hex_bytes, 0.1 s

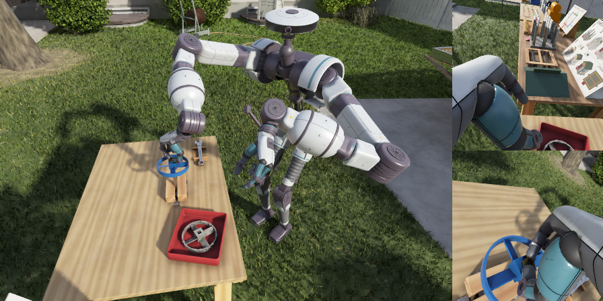R -227 723 915, 0 100 0, -76 0 65, 6, tips 24 39 133, 27 75 136, 9 56 78. L 61 611 679, -59 77 -23, -37 -1 93, 34, tips 22 -21 153, 21 -95 154, 9 -54 93. Base. Camera 1786, 0 59 81, 100 -1 0

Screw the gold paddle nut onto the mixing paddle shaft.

80980D7F77FF80259AE637FB7D58077F98367FB8007F981A800800800800800800B68800800800800800800800800800800800800
